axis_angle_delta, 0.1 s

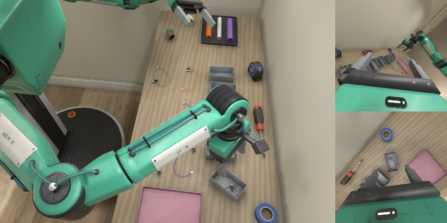R 758 -300 174, 24 -16 -96, -57 -82 0, 80. L 637 133 282, 58 -79 -18, -68 -59 42, 110. Camera 628 -607 828, -8 56 -82, 99 13 -1

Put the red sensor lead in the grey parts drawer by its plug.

done
